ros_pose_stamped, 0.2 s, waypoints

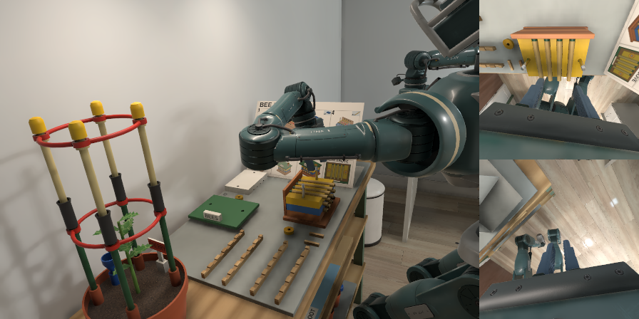R 328 -228 194, 0 1 -100, 3 -100 -1, 18. L 332 221 172, -24 -10 -96, 27 -96 3, 58. Base. Camera -340 852 566, 81 -45 -37, -52 -85 -11
right_pose: {position: {x: 0.3284, y: -0.2282, z: 0.1938}, orientation: {x: -1.000, y: -0.014, z: 0.002, w: 0.005}}
right_gripper: {position: 0.0175}
left_pose: {position: {x: 0.3317, y: 0.2211, z: 0.1717}, orientation: {x: 0.982, y: 0.135, z: -0.128, w: 0.034}}
left_gripper: {position: 0.0578}
base: {forward: 0.0000, left: 0.0000, turn_left: 0.000}

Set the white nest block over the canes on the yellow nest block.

right_pose: {position: {x: 0.3293, y: -0.2277, z: 0.1944}, orientation: {x: -1.000, y: -0.017, z: -0.003, w: 0.004}}
left_pose: {position: {x: 0.4691, y: 0.2544, z: 0.1417}, orientation: {x: 0.981, y: -0.182, z: -0.069, w: 0.014}}
left_gripper: {position: 0.1098}
base: {forward: -0.0002, left: 0.0002, turn_left: 0.000}
